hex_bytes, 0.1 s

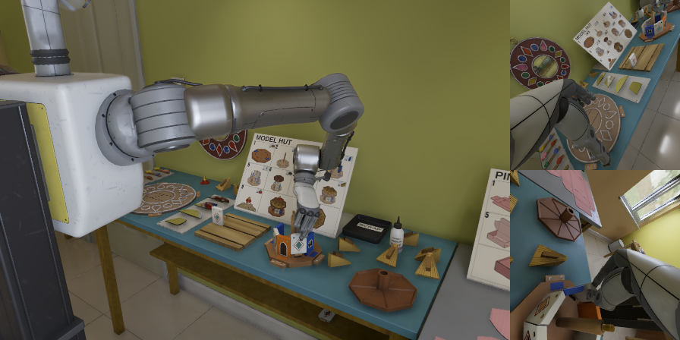R 119 555 993, -30 95 -5, 18 0 -98, 0, tips 17 40 134, 18 60 135, 7 48 68, -11 46 60. L -510 428 1328, 0 100 0, -91 0 -42, 104, tips 9 10 133, 25 -112 135, 6 -113 135, -11 -113 131. Base. Camera 650, -1 33 94, 100 3 0

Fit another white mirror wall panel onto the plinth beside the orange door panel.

8027F480D800800800FFF800800800800800800800800800800800800800800800800800800000800800800800800800800800800800800800800800800
